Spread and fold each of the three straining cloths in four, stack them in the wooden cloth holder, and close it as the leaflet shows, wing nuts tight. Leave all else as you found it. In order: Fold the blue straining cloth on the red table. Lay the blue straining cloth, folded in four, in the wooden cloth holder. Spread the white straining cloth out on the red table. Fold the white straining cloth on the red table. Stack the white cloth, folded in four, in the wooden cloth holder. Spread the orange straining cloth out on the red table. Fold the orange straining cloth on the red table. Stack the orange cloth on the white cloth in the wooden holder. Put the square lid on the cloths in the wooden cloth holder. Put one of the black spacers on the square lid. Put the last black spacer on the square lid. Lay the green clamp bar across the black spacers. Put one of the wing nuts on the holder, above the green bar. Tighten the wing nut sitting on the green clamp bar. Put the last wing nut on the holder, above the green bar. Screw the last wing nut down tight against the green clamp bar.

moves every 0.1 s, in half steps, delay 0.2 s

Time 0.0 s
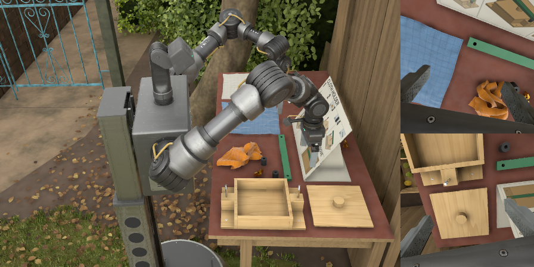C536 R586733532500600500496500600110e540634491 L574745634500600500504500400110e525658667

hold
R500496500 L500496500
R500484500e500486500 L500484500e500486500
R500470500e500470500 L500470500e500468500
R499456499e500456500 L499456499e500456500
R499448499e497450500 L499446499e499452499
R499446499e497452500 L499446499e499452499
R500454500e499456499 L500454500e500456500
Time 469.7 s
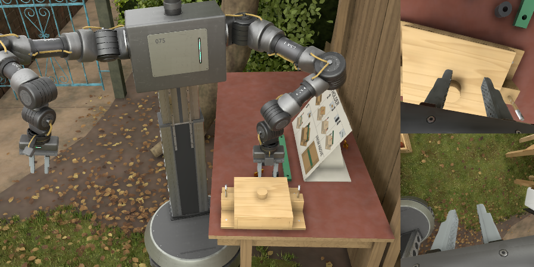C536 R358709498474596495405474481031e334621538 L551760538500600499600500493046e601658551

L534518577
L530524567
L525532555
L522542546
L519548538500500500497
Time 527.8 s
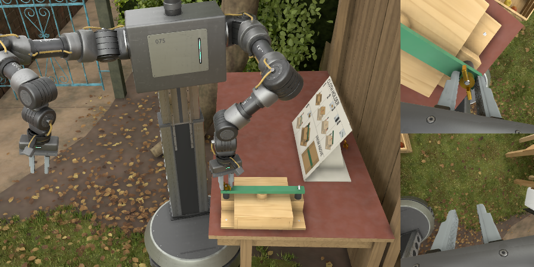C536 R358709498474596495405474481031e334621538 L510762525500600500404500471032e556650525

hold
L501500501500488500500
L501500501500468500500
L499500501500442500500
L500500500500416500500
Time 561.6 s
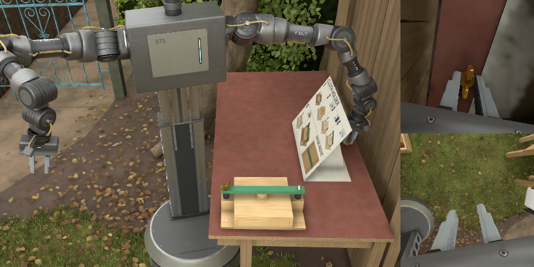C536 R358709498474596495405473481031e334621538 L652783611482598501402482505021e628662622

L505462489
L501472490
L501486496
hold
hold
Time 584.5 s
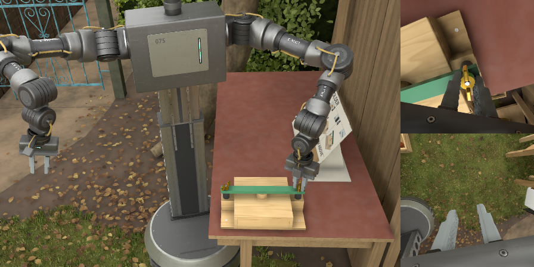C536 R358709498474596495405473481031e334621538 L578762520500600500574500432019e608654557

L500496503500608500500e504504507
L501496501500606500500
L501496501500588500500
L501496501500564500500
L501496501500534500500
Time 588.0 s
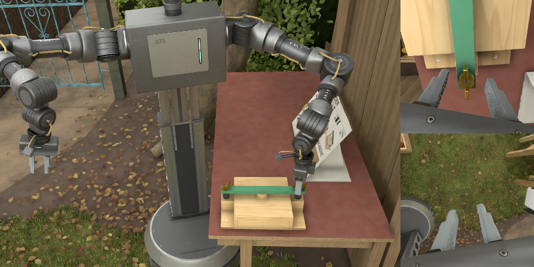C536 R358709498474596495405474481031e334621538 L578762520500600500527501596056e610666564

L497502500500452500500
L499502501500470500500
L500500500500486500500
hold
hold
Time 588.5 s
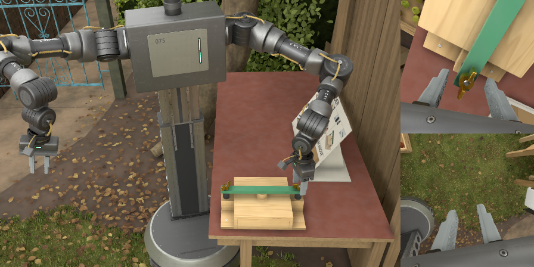C536 R357709498474596495405474481031e334621538 L578762520500600500481500598056e610668565

L500500500500502500460
L500500500500502500460
L500500500500500500460
L500500500500500500460
L500500500500500500463
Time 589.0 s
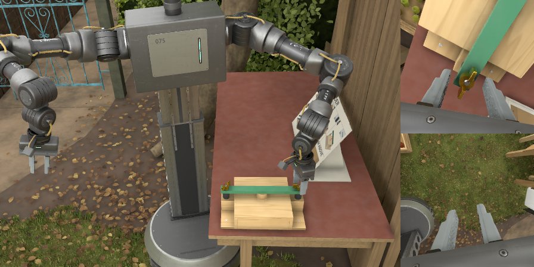C536 R357709498474596495405474481031e334621538 L578762520500600500481500598044e610668565

hold
hold
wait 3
L499498501500520500500
L499498501500546500500
L499498501500574500500
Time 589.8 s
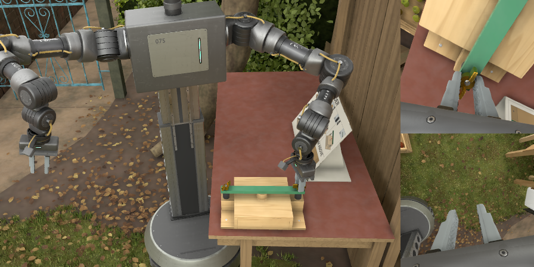C536 R358709498474596495405474481031e334621538 L578762520500600500481500598020e610668565

L499498501500594500500
L499498501500604500500e498482490
L499498501500604500500
L500498503500606500500
L500498503500606500500
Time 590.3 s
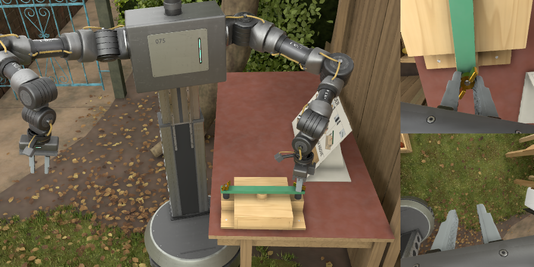C536 R358709498474596495405473481031e334621538 L578762520500600499545501590020e610665564

L500498503500604500500
L500498503500606500500
L500498503500604500500e495480487
L500498500500606500500
L500498500500606500500
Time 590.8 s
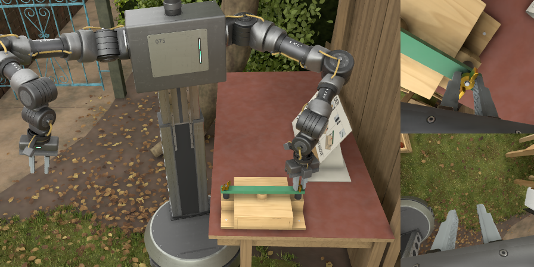C536 R358709498474596495405474481031e334621538 L578762520500600500599500516020e610662562

L499498501500606500500
L499498501500604500500
L499498501500604500500
L499498501500604500500
L499498501500606500500e494482489
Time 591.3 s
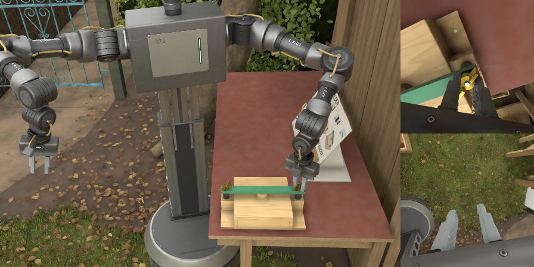C536 R358709497474596495405473481031e334621538 L578762520500600500571500430019e609658560

L499498501500606500500
L499498501500602500500
L499498501500584500500
L499498501500562500500
L499498501500534500500
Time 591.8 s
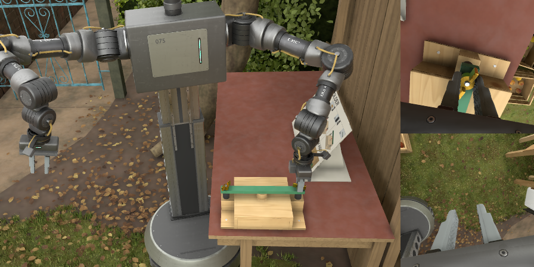C536 R358709497474596495405473481031e334621538 L578762520500600500486500401019e608654558

hold
hold
hold
L499498501500500500536
hold
hold
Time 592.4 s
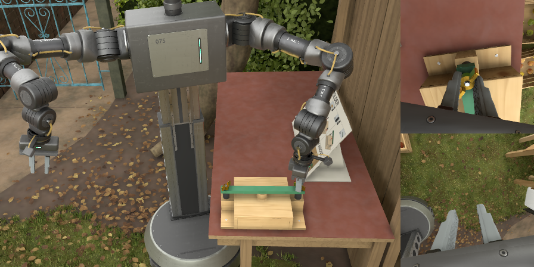C536 R358709497474596495405473481031e334621538 L578762520500600500458500409019e607653557

hold
hold
hold
L501500501500488500500
L501500501500468500500
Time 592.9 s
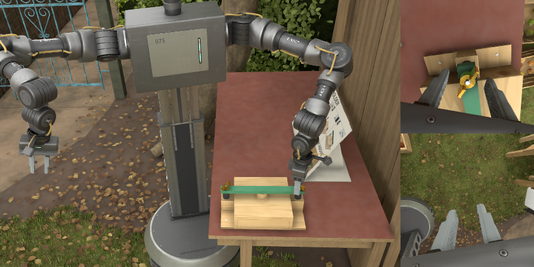C536 R357709498474596495405474481031e334621538 L578762520500600500457500409055e607653557

L500500500500440500500e501504501
L500498500500414500500
L500498500500400500500
L500500500500396500500
L500500500500394500500
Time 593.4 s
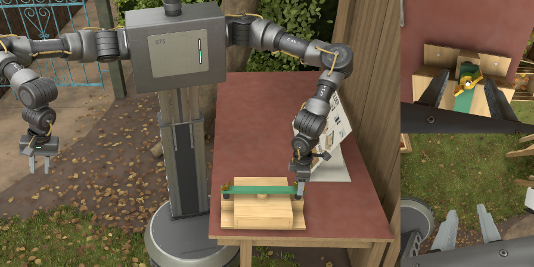C536 R357709498474596495405474481031e334622538 L578762520500600500496500400055e608654558

L500500500500394500500
L500500500500394500500
L500500500500394500500e503512508
L500500500500392500500
L500500500500394500500
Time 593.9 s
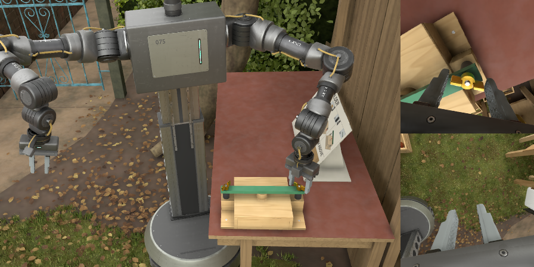C536 R358709498474596495405474481031e334622538 L578762520500600500578500438055e609659560

L500502503500392500500
L500500500500394500500
L500500500500394500500e500510503
L500498500500394500500
L500500500501394499500
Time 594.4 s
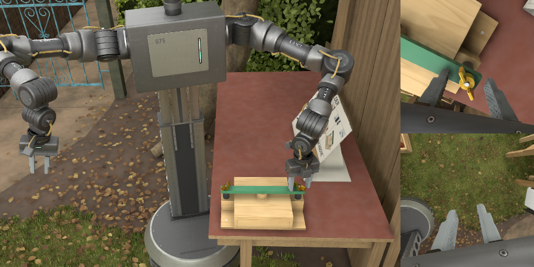C536 R358709498474596495405474481031e334621538 L578762520499600500596501529055e610663563

L500500500501392499500
L500500500500394500500
L501500501500394500500
L501500501500394500500e500506503
L499500501500392500500
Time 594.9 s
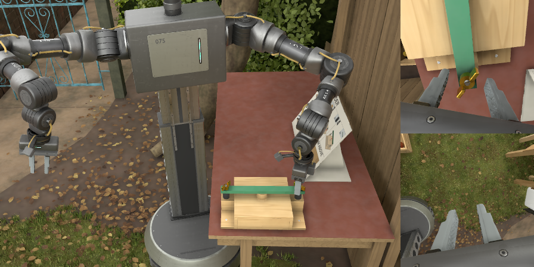C536 R357709498474596495405474481031e334621538 L578762520500600500532500595055e610666564

L499498499500394500500
L500500500500394500500
L500500500500394500500
L500500500500394500500e500500500
L500500500500392500500e500494497
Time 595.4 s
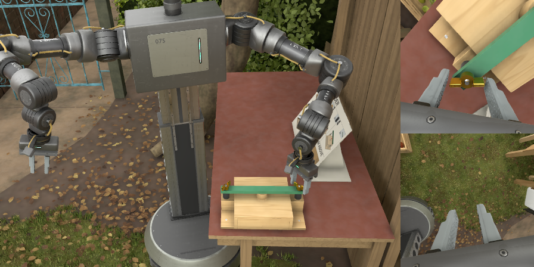C536 R357709498474596495405474481031e334621538 L578762520500600500441500581055e610669565

L500500500500392500500
L499500501500402500500e500500500
L499500501500420500500e501492499
L500500500500438500500
L500500500500454500500
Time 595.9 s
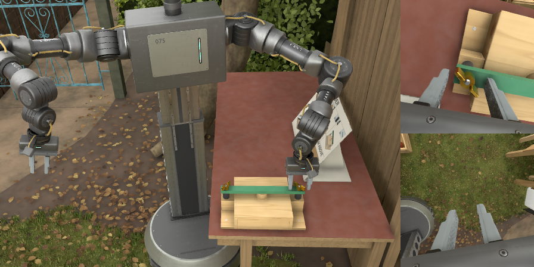C536 R357709498474596495405474481031e334621538 L578762520500600500400500500055e610670566

L500500500500470500500
hold
hold
L500500500500500500500
L500500500500500500460
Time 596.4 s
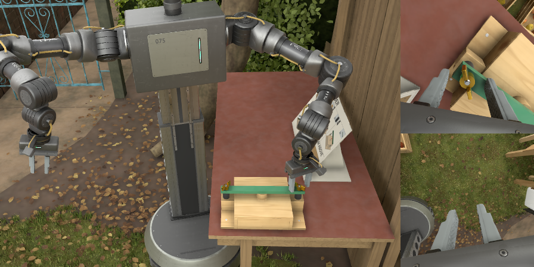C536 R358709498474596495405474481031e334621538 L578762520500600500407500464055e610670565

L500500500500500500460
L501500501500500500460
L501500501500500500461
hold
hold
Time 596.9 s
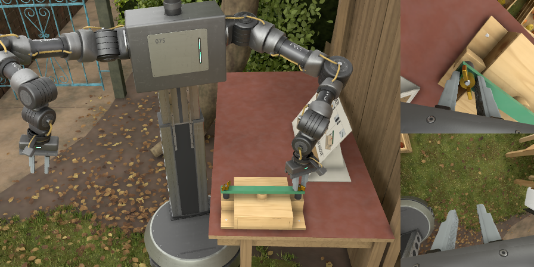C536 R358709498474596495405474481031e334621538 L578762520500600500407500464020e610670566

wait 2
L500500500500520500500
L500500500500542500500
L500500500500568500500e501486496
L500500500500586500500
L500500500500596500500
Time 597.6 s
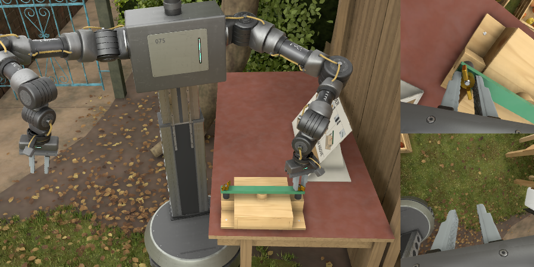C536 R357709498474596495405474481031e334621538 L578762520500600500403500477019e610669565

L500500500500596500500
L500498500500596500500
L499498501500596500500e498482490
L499498501500598500500
L499498501500598500500
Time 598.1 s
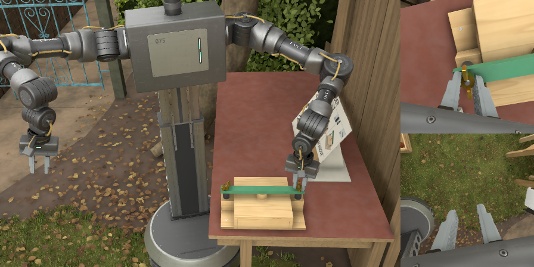C536 R358709498474596495405474481031e334621538 L578762520500600500417500556019e610666564

L499498501500598500500
L499498501500598500500
L499498501500598500500
L499498501500596500500e498484493
L499498501500596500500
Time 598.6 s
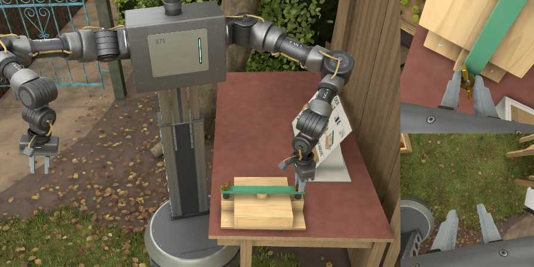C536 R358709497474596495405473481031e334621538 L578762520500600500490500599019e610663563

L499498501500596500500
L499498501500598500500
L499498501500598500500e497482492
L499498501500598500500
L500498503500594500500
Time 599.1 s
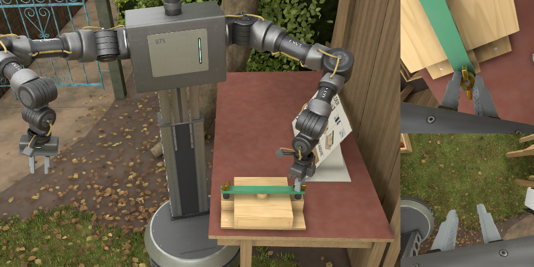C536 R358709497474596495405473481031e334621538 L578762520500600500569500572019e609660561

L500498503500578500500
L500498503500558500500
L500498503500536500500
hold
hold
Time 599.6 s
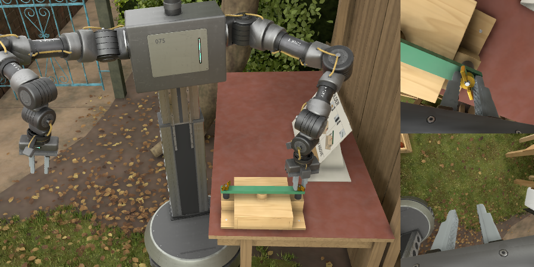C536 R357709497474596495405474481031e334621538 L578762520500600500600500509020e609657559

hold
L499498501500520500500
L499498501500538500500
L499498501500548500500e497488494
L499498501500552500500
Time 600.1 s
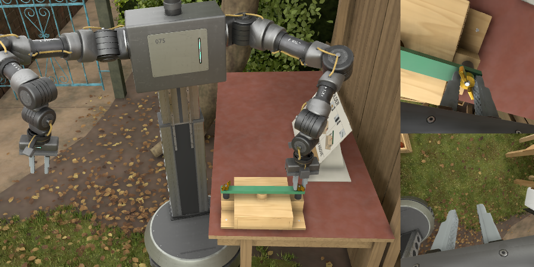C536 R358709497474596495405474481031e334621538 L578762520500600500600500499020e608656559

L500498503500552500500
L500498503500548500500
L500498503500536500500
hold
hold
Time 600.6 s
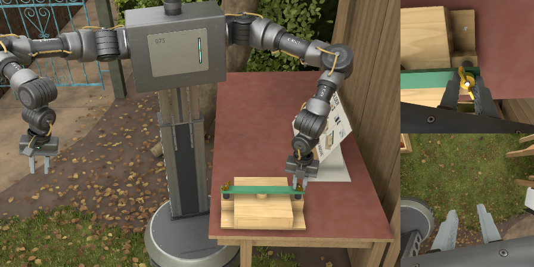C536 R357709497474596495405474481031e334621538 L578762520500600500593500463021e608655558

hold
L500498503500530500500
L500498503500548500500
L500498503500542500500
hold
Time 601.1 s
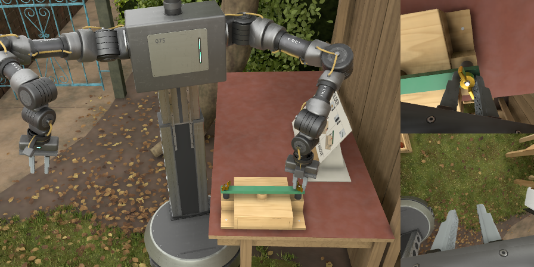C536 R358709497474596495405474481031e334621538 L578762520500600500589500454021e608654558

hold
hold
L500498503500520500500
L500498503500526500500
L500498503500524500500
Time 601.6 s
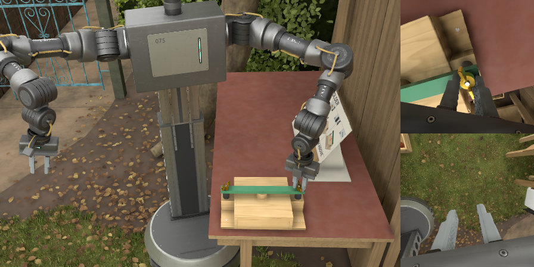C536 R358709497474596495405474481031e334621538 L578762520500600500582500443021e608654558

hold
hold
L500498503500512500500
L500498503500508500521
L500498503500504500500
